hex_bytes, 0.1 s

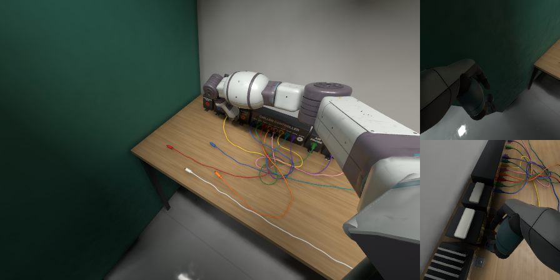R 107 619 774, -6 85 52, 74 39 -55, 0, tips 24 45 133, 27 71 135, 9 56 79. L -568 214 112, 21 98 -5, 61 -17 -77, 6, tips 24 -40 133, 26 -77 135, 9 -54 93. Base. Head -27 47. Camera 654, 0 73 68, 100 0 0

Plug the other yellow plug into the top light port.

800800800800800800FFF800800800800800800800800800800800800800800800F3A800800800800800800800800800800800800800800
